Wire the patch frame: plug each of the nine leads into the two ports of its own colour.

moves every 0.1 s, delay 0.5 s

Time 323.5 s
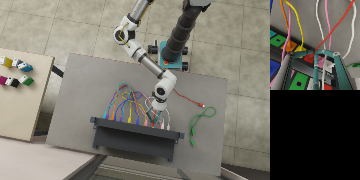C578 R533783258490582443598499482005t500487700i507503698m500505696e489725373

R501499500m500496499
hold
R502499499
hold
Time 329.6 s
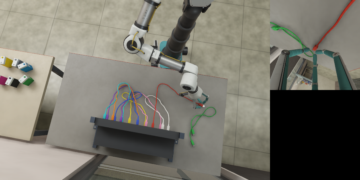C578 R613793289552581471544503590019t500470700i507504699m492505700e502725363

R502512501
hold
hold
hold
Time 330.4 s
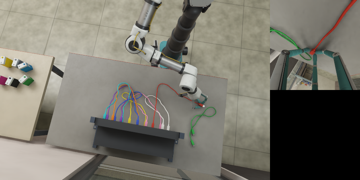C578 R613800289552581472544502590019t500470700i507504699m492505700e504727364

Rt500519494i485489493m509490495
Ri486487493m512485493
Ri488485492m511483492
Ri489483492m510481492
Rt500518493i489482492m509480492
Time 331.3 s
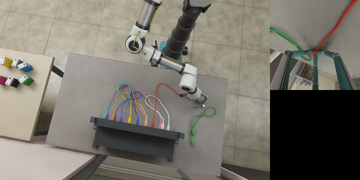C578 R613800289552581472544503590008t500482698i505505698m496504697e504727364

R490469496500507500500
R481466492500514500500
R473469488500520500500
R469472486500523500500
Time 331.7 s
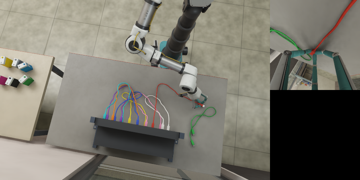C578 R613800289552581472544503590008t500480698i504502698m495501697e503727364

R468474485500524500500
R467474484500525501500
R467475484500525501500
R467475483500525500500
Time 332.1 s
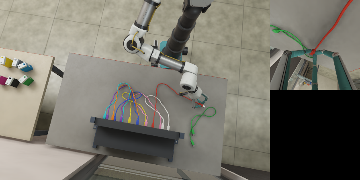C578 R609791287549581468552502585008t500480698i504502698m495501697e499725365

R467475483500524500500
R467476483500524500500
R468476483500524501500
R468476483500525501500
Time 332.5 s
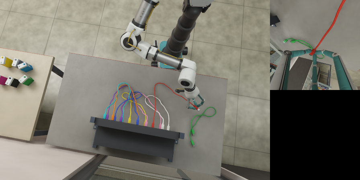C578 R598783281539581456573502569008t500480698i504502698m495501697e497726368

R468475482500525501500
R468475482500525500500
R467475481500524500500
R467475481500524500500
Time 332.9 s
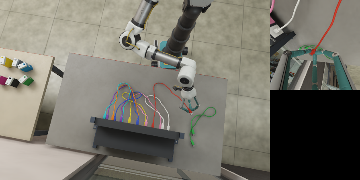C578 R586775275526581448589502546008t500480698i504502698m495501697e496727369

R467475481500524501500
R469477481500523501500
R474482479500519501500
R480487478500514501500
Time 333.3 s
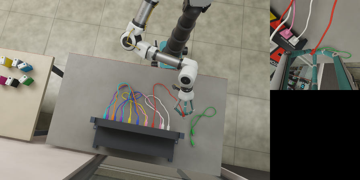C578 R574767268510581443598502520008t500480698i504502698m495501697e498726367

R488493483
R494496491499504500500
hold
hold
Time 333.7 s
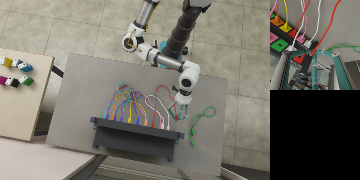C578 R562760262495582442600502494008t500480698i504502698m495501697e502725363

hold
hold
R502499496502500501500
R502499491503499501500
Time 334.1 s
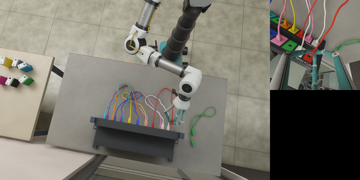C578 R557758256489581443599502485008t500480698i504502698m495501697e503724360

R501498488503499501500
R501499488
R500499491
R500498492
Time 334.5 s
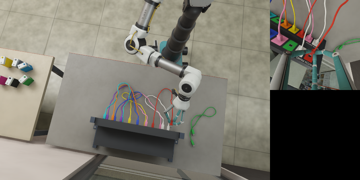C578 R557758256489581443599502485008t500480698i504502698m495501697e503723360

R500499492
R500498492
R499499493500500500500
hold
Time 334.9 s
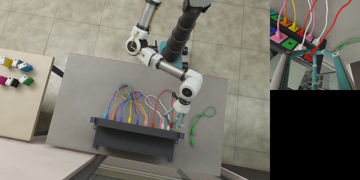C578 R557758252489583445599503486008t500480698i504502698m495501697e506722357

hold
hold
hold
Rt500490500i505503500m492505502
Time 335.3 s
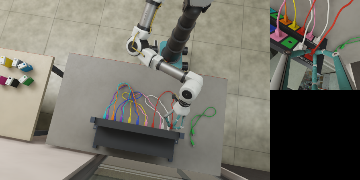C578 R557758250489583445599503485008t500479698i505501698m496501697e506721356

Rt500489500i508505500m487508503
Rt500489500i508505500m486508504
Rt500494500m493504502
Rt500500501i499500500m499500501
Rt500503500i496498500m502498500
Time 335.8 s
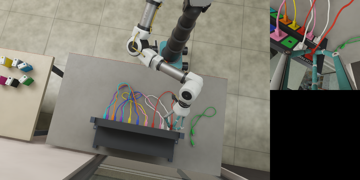C578 R557758250489583445599503485008t500479698i505501698m496501697e507721356

Rt500503500m504496500
Rm505495499
Ri499500501m502499500
Rm500501500
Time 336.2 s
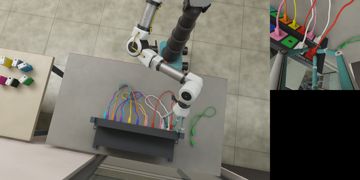C578 R556758249489583445599503486030t500467698i514506697m487507699e506721356

Rt500499501m499502500
Ri500501501
hold
Rm500501501
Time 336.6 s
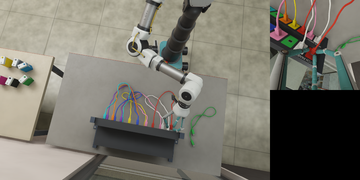C578 R556758249489583445599503486021t500470698i510504697m491503699e507721356

R502499504
R502500509499501500500
R501502514498502500500
R501503517497502501500
R501502516497502501500
hold
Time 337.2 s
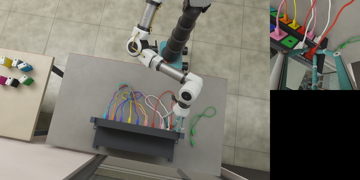C578 R556758249489583445599503486023t500469699i510505699m490506699e506721356

hold
hold
hold
Rt500511501i491495497m510494496
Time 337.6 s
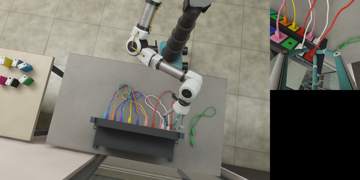C578 R556759253488582444599503484023t500469699i510505699m490506700e505723359

Rt500510501
R501499501t500511499m513492494
Rt500513498
Rt500513498m507497497
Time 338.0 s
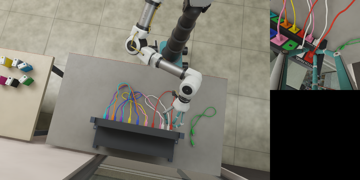C578 R556759254487581443598503483024t500469699i510505699m490506700e505723359

Rt500512499m505497498
Rt500513497m508493496
Rt500513497m512487494
Rm512484492
